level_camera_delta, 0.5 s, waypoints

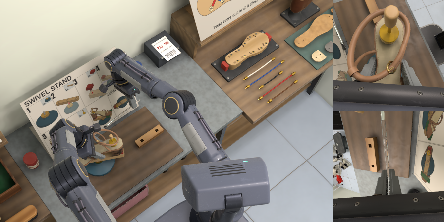R -66 1660 930, 27 91 -30, -60 41 69, 4. L -183 1664 735, 49 87 10, 20 0 -98, 50. Base. Camera 2590, 4 88 48, 100 -4 0

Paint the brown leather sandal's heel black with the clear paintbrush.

R500500500500500500496 L500501500500500500483 B500500500
